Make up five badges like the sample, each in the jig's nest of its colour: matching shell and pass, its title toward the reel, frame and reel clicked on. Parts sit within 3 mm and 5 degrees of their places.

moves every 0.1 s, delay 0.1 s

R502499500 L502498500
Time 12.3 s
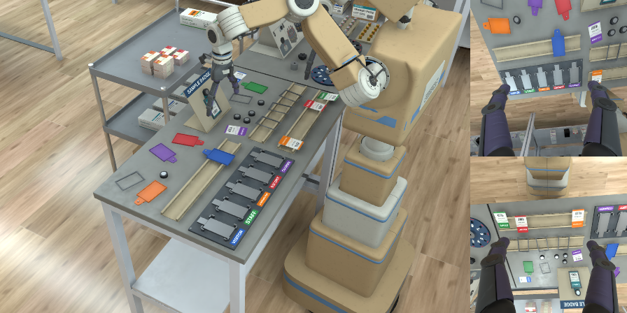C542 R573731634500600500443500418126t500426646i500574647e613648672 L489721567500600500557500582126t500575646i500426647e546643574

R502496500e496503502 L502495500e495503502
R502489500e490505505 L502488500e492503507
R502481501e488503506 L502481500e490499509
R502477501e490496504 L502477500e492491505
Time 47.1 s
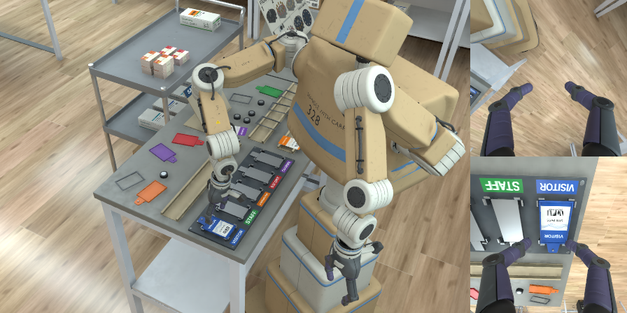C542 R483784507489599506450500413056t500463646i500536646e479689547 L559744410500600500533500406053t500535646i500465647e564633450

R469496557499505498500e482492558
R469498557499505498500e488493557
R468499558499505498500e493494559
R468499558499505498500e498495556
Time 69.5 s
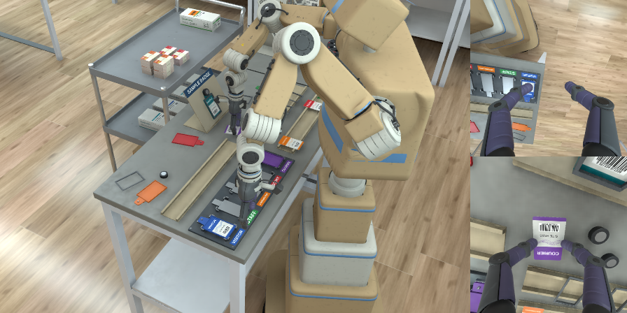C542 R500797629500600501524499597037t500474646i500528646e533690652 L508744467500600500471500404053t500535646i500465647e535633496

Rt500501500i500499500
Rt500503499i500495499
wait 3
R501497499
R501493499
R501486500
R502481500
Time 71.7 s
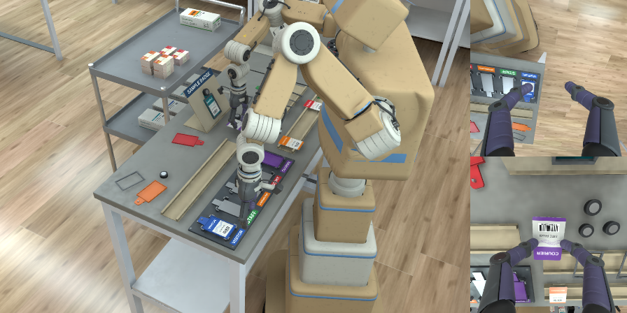C542 R503787624501600499556500583035t500475646i500527647e534685655 L508744467500600500471500404053t500535646i500465647e535633496

R511494484499532499500
R511495483499533499500
R512495484499533499500
R512496483499533499500e499503498
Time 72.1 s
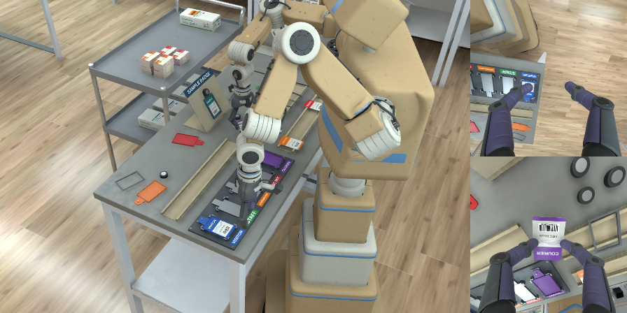C542 R507784618502600497588500548035t500475646i500527647e535687656 L508744467500600500471500404053t500535646i500465647e535633496

R512496483499533499500
R511497483499533500500
R511498483498533500500
R512498483498533500500
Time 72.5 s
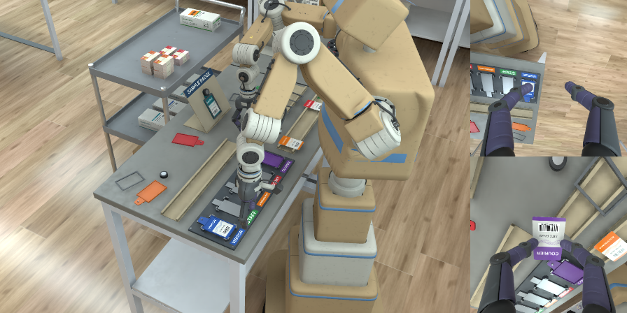C542 R511783611501600495600500503035t500475646i500527647e535689655 L508744467500600500471500404053t500535646i500465647e535633496

R512498483499533500500
R513499482499533500500
R512499483499533500500
R512499483499533500500e495505491
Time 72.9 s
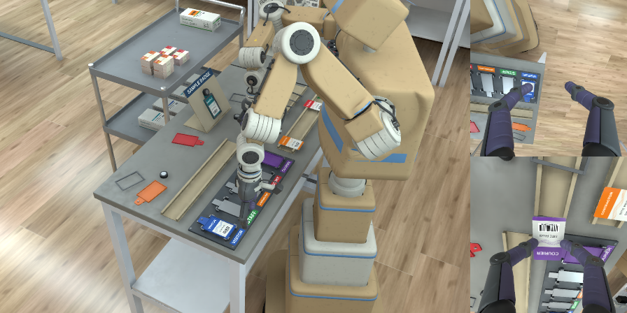C542 R516783604498600494590500457035t500475646i500527647e535692654 L508744467500600500471500404053t500535646i500465647e535633496

R512498483499533501500e493502488
R512499482499533501500e491498486
R512499483499533501500e490497483
R512499483499533501500e488493478
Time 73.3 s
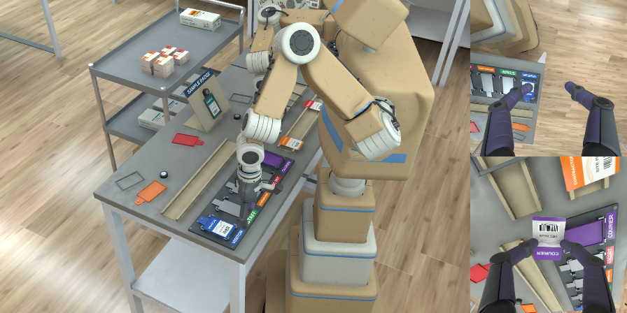C542 R520783597494600494561499421035t500475646i500527647e532693649 L508744467500600500471500404053t500535646i500465647e535633496

R512500483499533501500e488495476
R512501482500533501500e486493471
R511502483500533501500e488496469
R511503483500533501500e489495466
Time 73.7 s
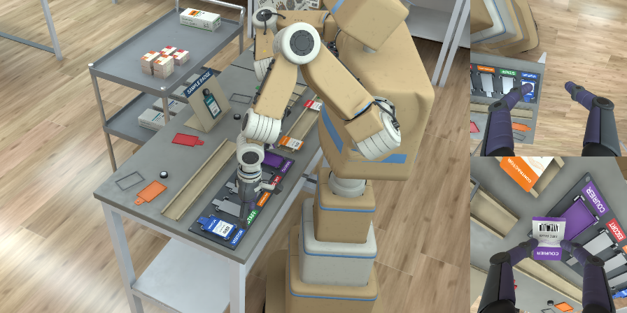C542 R525784591490599497518499402035t500475646i500527647e527691639 L508744467500600500471500404053t500535646i500465647e535633496

R511503484500533501500e492500467
R510503486500531501500e494501471
R509505488500527501500e495498472
R506507492500520501500
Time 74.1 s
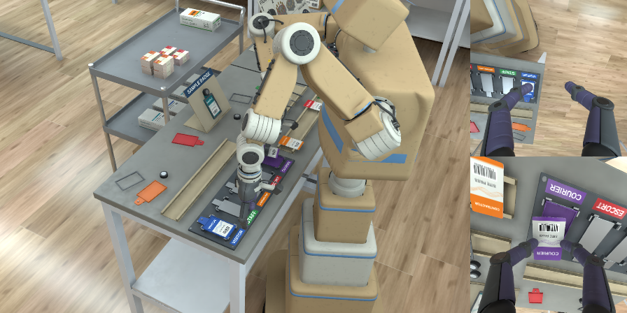C542 R529786584488599502472499404035t500475646i500527647e523690626 L508744467500600500471500404053t500535646i500465647e535633496

R505509495500514500500
R503506498500507500500
hold
hold
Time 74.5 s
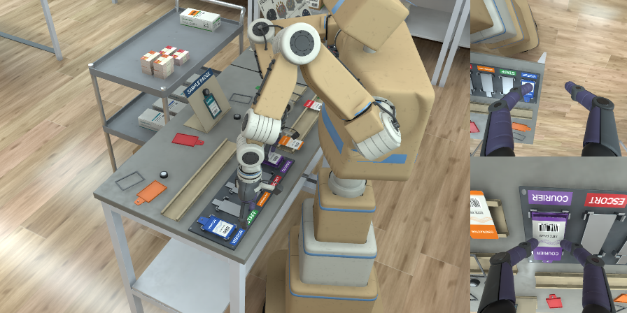C542 R531789582488599505452499412035t500475646i500527647e523692619 L508744467500600500471500404053t500535646i500465647e535633496

hold
hold
R501499501
R501500502
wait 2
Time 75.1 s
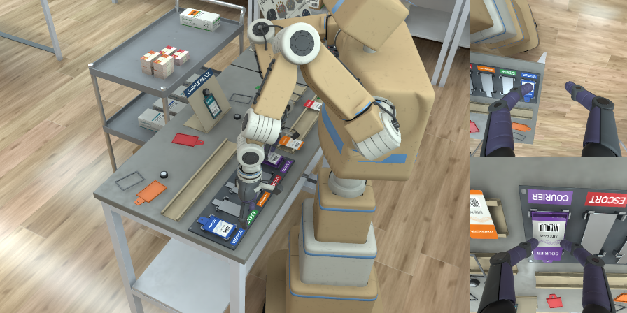C542 R530789582488599505452499412035t500475646i500527647e523692620 L508744467500600500471500404053t500535646i500465647e535633496

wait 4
R502502499
R502504497501500500500
R503503497
R503501498
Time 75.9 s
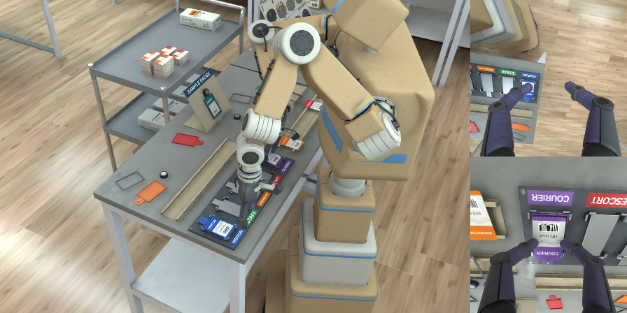C542 R531791581488599506452499412035t500475646i500527647e523693619 L508744467500600500471500404053t500535646i500465647e535633496

R503500500
hold
hold
R501498500
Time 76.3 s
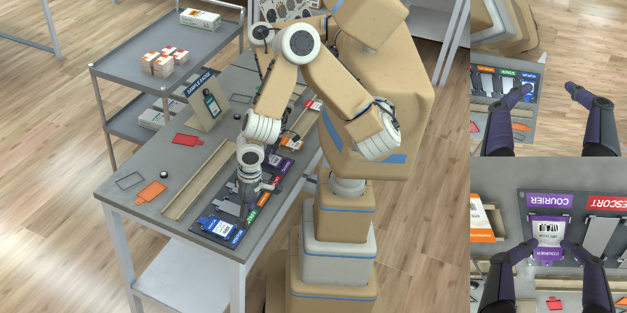C542 R531791581488599506452500412035t500475646i500527647e523694618 L508744467500600500471500404053t500535646i500465647e535633496

hold
Rt500501500i500498499
Rt500496500i500502500
Rt500493500i500505500
Rt500493500i500506500
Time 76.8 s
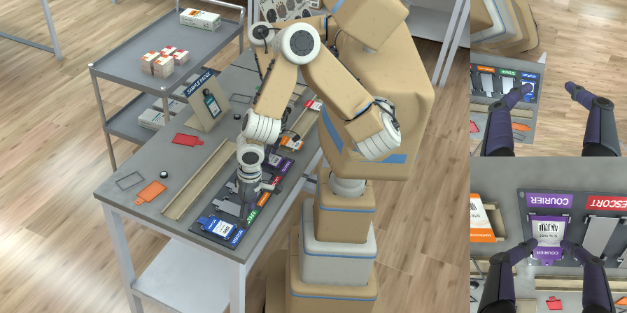C542 R531791581488599506452500412038t500473646i500527646e523694618 L508744467500600500471500404053t500535646i500465647e535633496

hold
hold
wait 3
R501498500
R501495500
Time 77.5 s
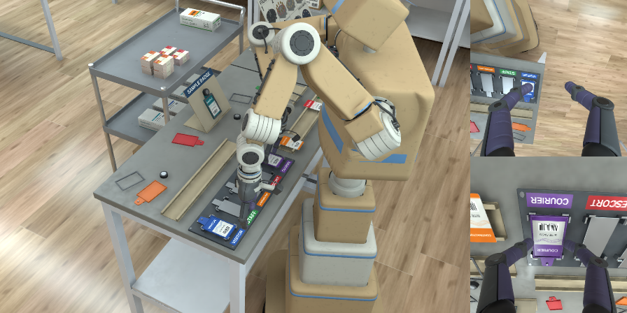C542 R531791581488599506452500412049t500467646i500533646e523694618 L508744467500600500471500404053t500535646i500465647e535633496

R502491500
R502486501
R501484501e498481498
R501488500
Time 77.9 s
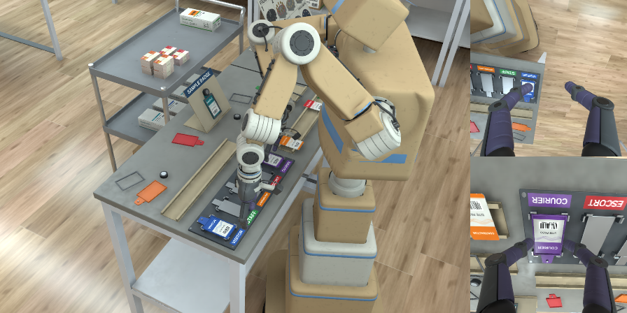C542 R531787581488599506452500412049t500467646i500533646e522689618 L508744467500600500471500404053t500535646i500465647e535633496

hold
hold
hold
R502498510500501500500t500496500i500503500
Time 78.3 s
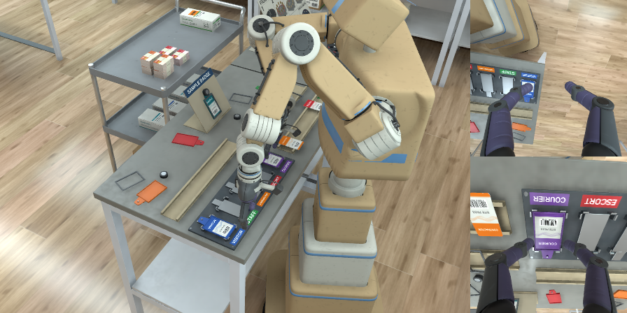C542 R531785581488599506452500412049t500467646i500533646e522687617 L508744467500600500471500404053t500535646i500465647e535633496

R504496522
R505495536499501499500i500503500
R506494548499502499500
R507495558499502498500
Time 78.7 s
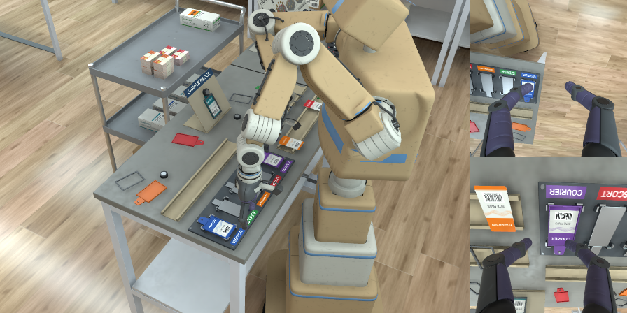C542 R532784591489599505451499413055t500464646i500535646e523686626 L508744467500600500471500404053t500535646i500465647e535633496

R509497563499502498500
R510499563499502498500
R511499564499502498500e553499573
R513499563499502498500e562500564
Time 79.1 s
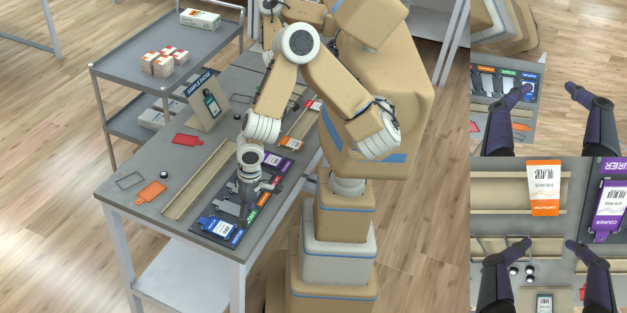C542 R535783617492600504449499414056t500463646i500536646e534685655 L508744467500600500471500404053t500535646i500465647e535633496

R515499562499503498500e570504556
R518499561500503498500e573505546
R522498561500502498500e574501535
R525498559500502498500e570499523
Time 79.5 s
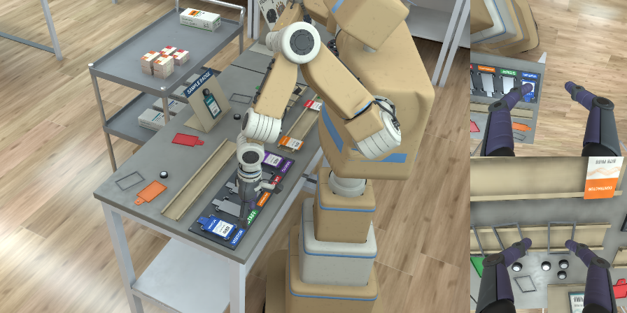C542 R542783647495600502445499416056t500463646i500536646e571685683 L508744467500600500471500404053t500535646i500465647e535633496

R526499556499502498500e565500514
R527499556499502498500
R528499556500502498500
R526498552500502499500
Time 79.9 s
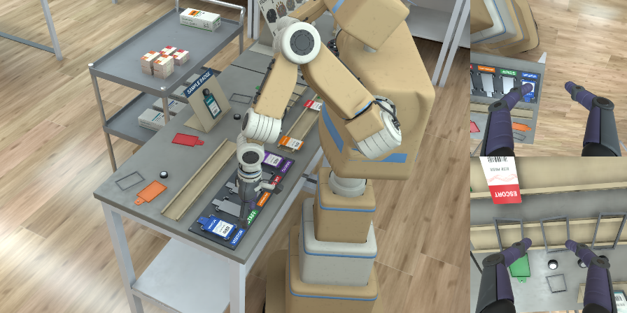C542 R553783670498600500443499418056t500463646i500536646e596685687 L508744467500600500471500404053t500535646i500465647e535633496

R523499545500502499500
R515504530
R509509517
R504507505501500499500
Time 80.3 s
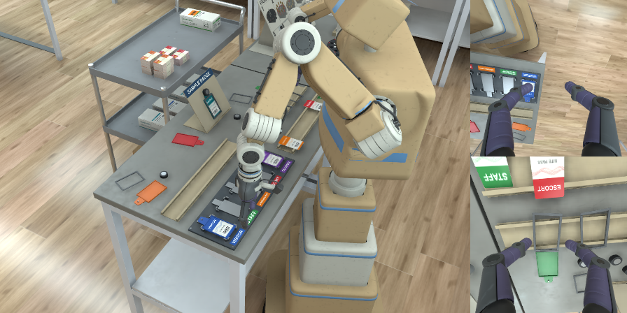C542 R559785684499600499441499419056t500463646i500536646e605685687 L508744467500600500471500404053t500535646i500465647e535633495

hold
R500498499
hold
hold
hold
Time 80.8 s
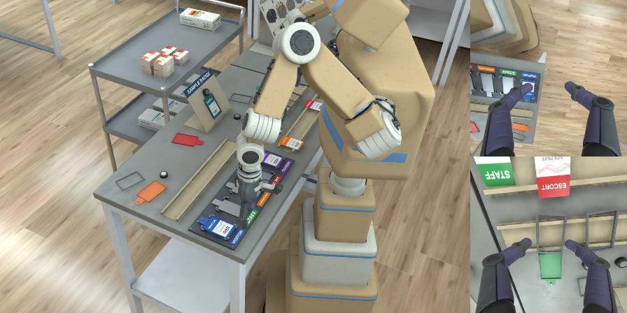C542 R560786685500600500441500419056t500463646i500536646e604685687 L508744467500600500471500404053t500535646i500465647e535633496

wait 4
R501498497
hold
hold
hold
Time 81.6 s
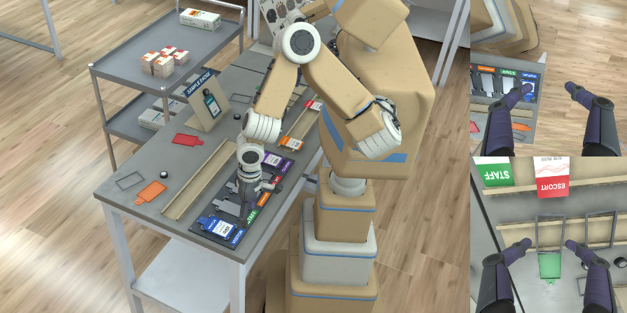C542 R559786684500600500441500419056t500463646i500536646e604685687 L508744467500600500471500404053t500535646i500465647e535633496

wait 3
R501505498
R500511498
R500514498500499500500
R500513499
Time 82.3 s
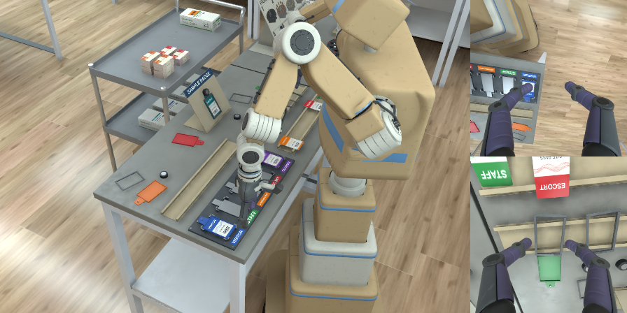C542 R559789684500600500441500419056t500463646i500536646e602686687 L508744467500600500471500404053t500535646i500465647e535633496

hold
R501501499
hold
hold
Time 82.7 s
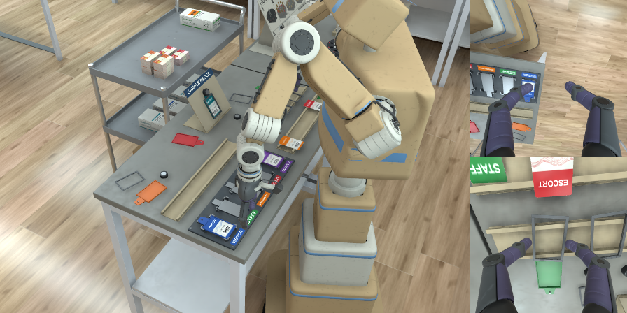C542 R559793684500600500442500419056t500463646i500536646e600686687 L508744467500600500471500404053t500535646i500465647e535633496

Rt500506500i500494500
Rt500512500i500488500
Rt500512500i500488500
Rt500504499i500494499
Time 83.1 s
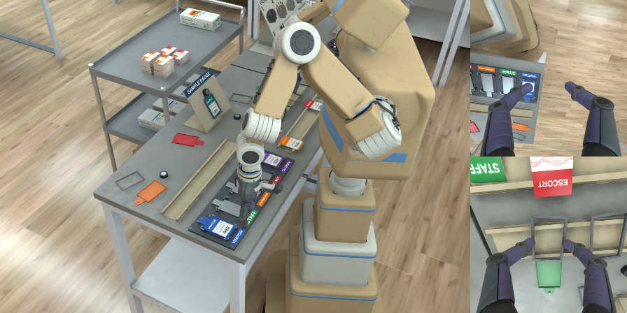C542 R559793684500600500442500419041t500471646i500529647e599686687 L508744467500600500471500404053t500535646i500465647e535633496

Rt500509497i500485496
Rt500515495i500477492
Ri500477492
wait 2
R501495499
R501490499
R501485499
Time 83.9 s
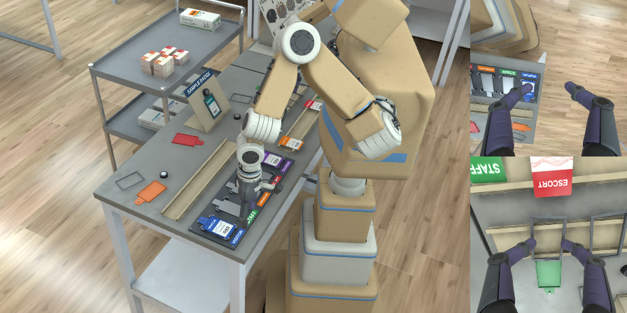C542 R559792684500600500442500419040t500471646i500528647e600686687 L508744467500600500471500404053t500535646i500465647e535633496

R501485499
R501490498
R501495499
hold
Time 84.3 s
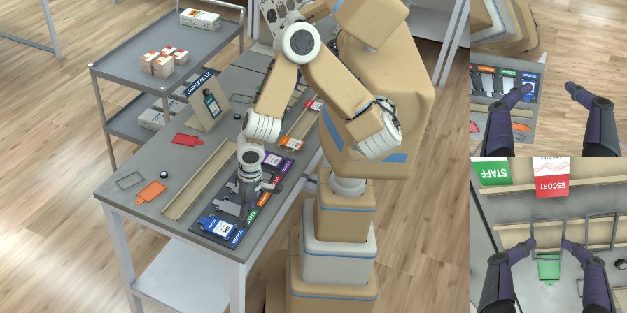C542 R559788684500600500442500419040t500471646i500528647e603685687 L508744467500600500471500404053t500535646i500465647e535633496

hold
R498496490
R495493479500499500500
R491490465
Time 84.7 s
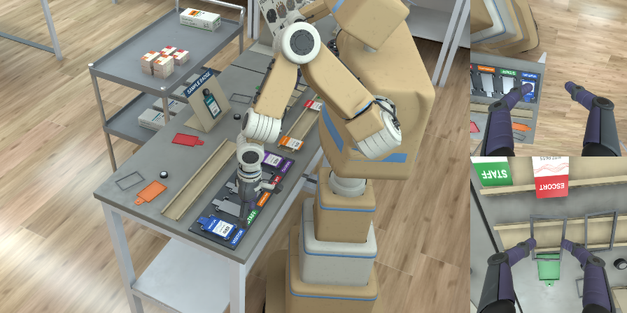C542 R559787683500600500442500419040t500471646i500528647e603685687 L508744467500600500471500404053t500535646i500465647e535633496

R488490454500498500500
R485492445
R483494441500498500500
R483496439500498500500e441503494
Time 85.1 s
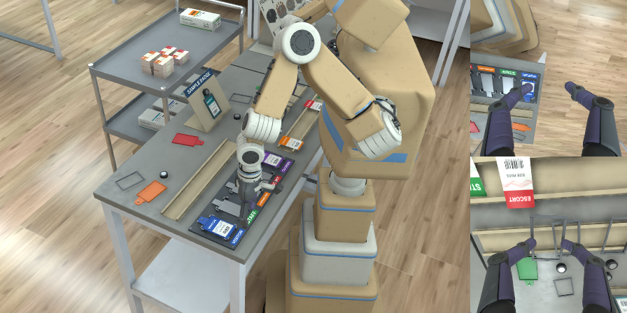C542 R553784662500600501444500417040t500471646i500528647e588686687 L508744467500600500471500404053t500535646i500465647e535633496

R483498437499498500500e432502486
R483498438499498500500e428503477
R483499437e427505469
R484499438500498500500e429506459
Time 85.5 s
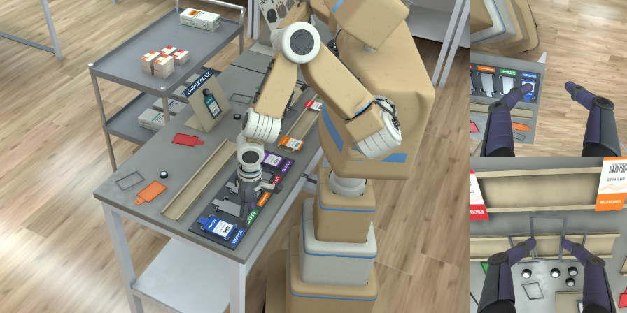C542 R547783640500600500447500415040t500471646i500528647e567687681 L508744467500600500471500404053t500535646i500465647e535633496

R484498438e435506451
R483498437499498500500e443505444
R484499439499498500500
R483499437
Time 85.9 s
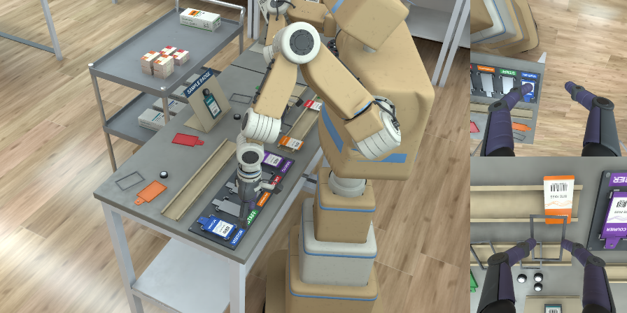C542 R540783615500600501449500414040t500471646i500528647e539689661 L508744467500600500471500404053t500535646i500465647e535633496

R484501440499498500500e468497438
R485505443e475496441
R487509453500498501500
R492512469
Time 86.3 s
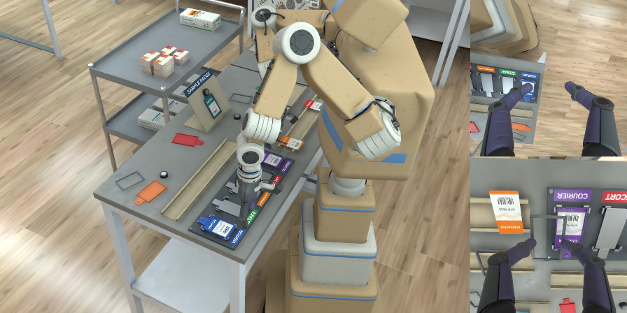C542 R532785587500600500451500413040t500471646i500528647e524690630 L508744467500600500471500404053t500535646i500465647e535633496

R497513485
R499508495
hold
R501499501
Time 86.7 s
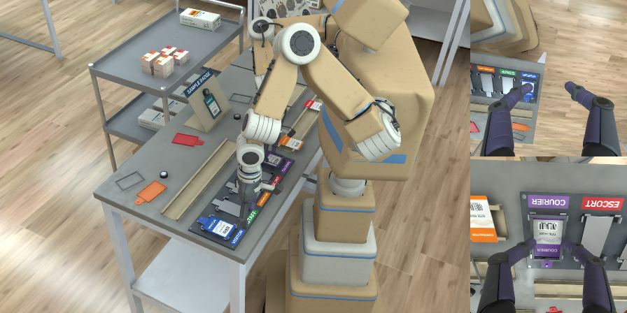C542 R530790581500600500452500412040t500471646i500528647e524693626 L508744467500600500471500404053t500535646i500465647e535633496

hold
hold
hold
R501499501
R501499502
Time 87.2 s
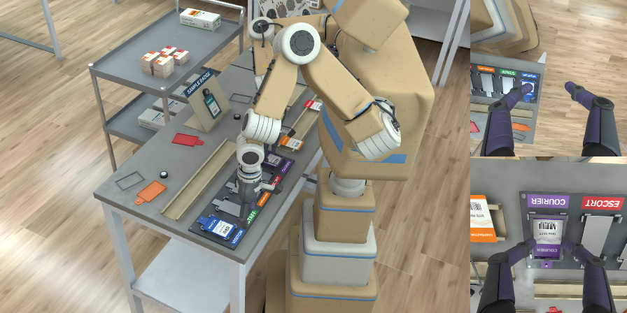C542 R531790581500600500452500412040t500471646i500528647e524693626 L508744467500600500471500404053t500535646i500465647e535633496

hold
hold
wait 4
R501502500500499500500
R501506499
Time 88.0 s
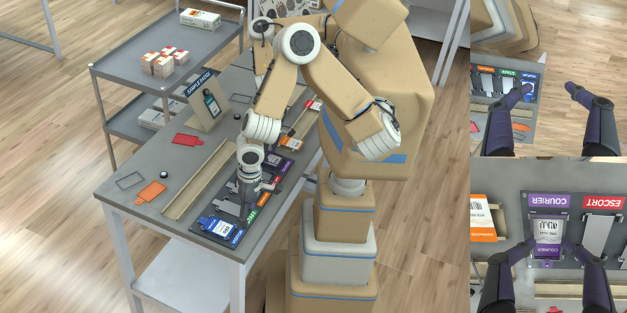C542 R530790581500600500452500412040t500471646i500528647e524693627 L508744467500600500471500404053t500535646i500465647e535633496

R501508499499499500500
R501508500
R501510501
R502511501
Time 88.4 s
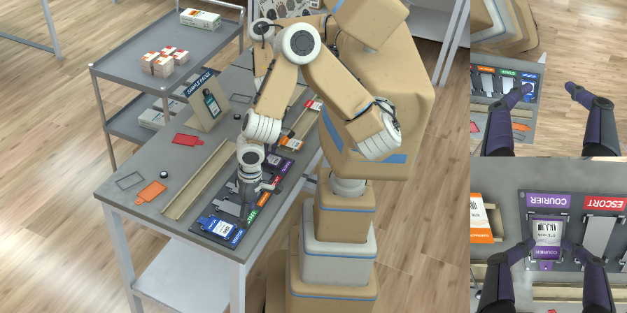C542 R530792581500600499453499412041t500470646i500528646e524695627 L508744467500600500471500404053t500535646i500465647e535633496

R502505501
R502500501500500500500
R502496501
R502494500
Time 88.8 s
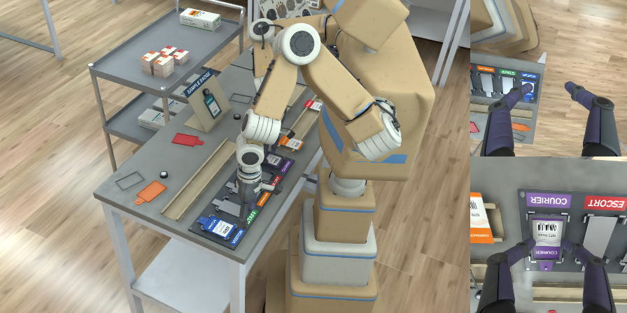C542 R530792581500600500453500412041t500471646i500528646e524695627 L508745467500600500471500404053t500535646i500465647e535633496

hold
R502497500
hold
hold
hold
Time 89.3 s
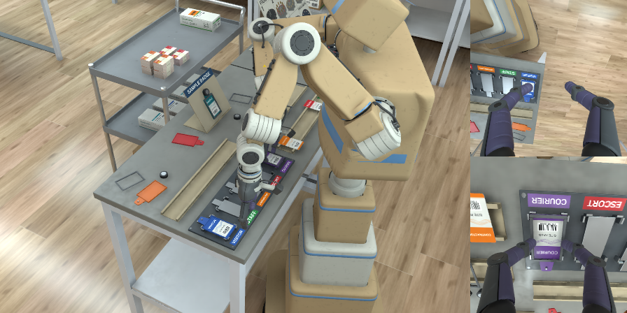C542 R530791581500600500453499412041t500471646i500528646e524694627 L508744467500600500471500404053t500535646i500465647e535633496

R501500500t500514496i500479494
R501502500t500505499i500490498
Rt500496500i500503500
Rt500492500i500508500
Rt500492500i500509500
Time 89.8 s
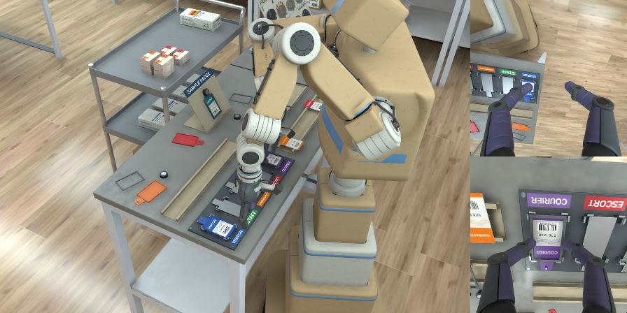C542 R530792581500600500453500412041t500470646i500528646e524695627 L508744467500600500471500404053t500535646i500465647e535633496

R501498500i500506501
R501497500t500499500
R501495500
R501491500
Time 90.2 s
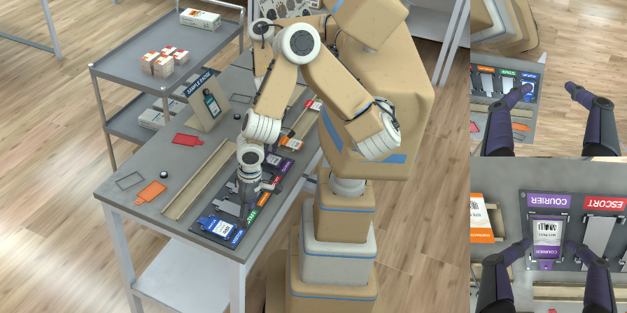C542 R530791581500600500453499412057t500463646i500536647e524695627 L508744467500600500471500404053t500535646i500465647e535633496

R501487501
R501486501
R501488500
R501492500
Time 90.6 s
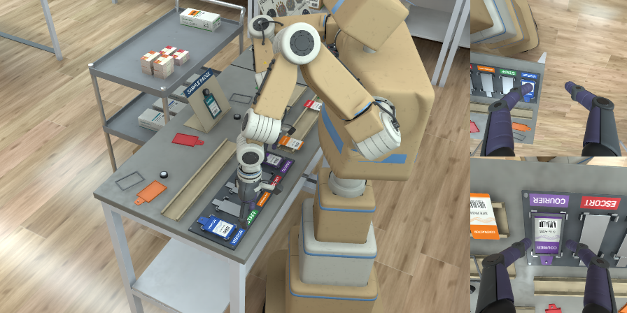C542 R530787581499600499453499412056t500463646i500536647e524692627 L508744467500600500471500404053t500535646i500465647e535633496

R501496500
hold
hold
R501497510500502500500t500505501i500495500
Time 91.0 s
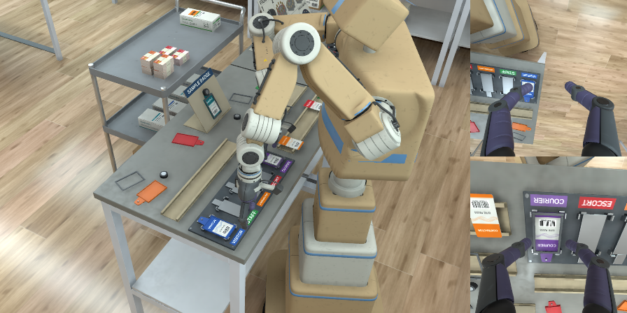C542 R530785581500600500453499412056t500463646i500536647e524691627 L508744467500600500471500404053t500535646i500465647e535633496

R501496522500505500500
R500495537500510500500t500505500i500495499e510493536
R500495548500513500500i500496499e516491547
R500496558500515500500t500507498i500489498e524491555
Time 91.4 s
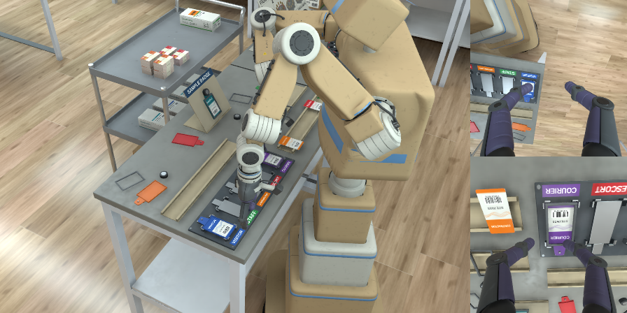C542 R530784595499600500442499418045t500469646i500531646e527688641 L508744467500600500471500404053t500535646i500465647e535633496

R500497562500516500500t500503500i500496500
R500498565501517500500t500508499i500489498
R500499564501517500500t500498501i500504501
R499499563500517500500
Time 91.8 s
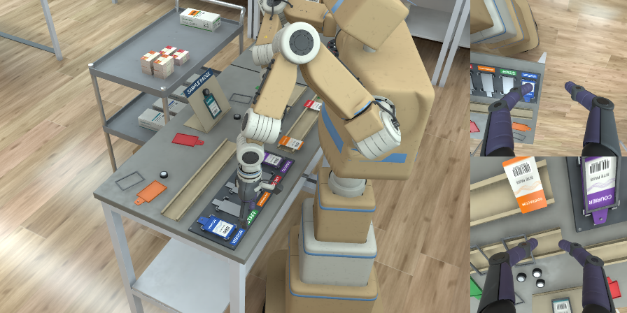C542 R529783618499600500427499432031t500475645i500523645e538686660 L508744467500600500471500404053t500535646i500465647e535633496

R499498563500517500500
R499498565501517500500t500498500e542493530
R499499563501517500500i500501500
R499500563501517500500
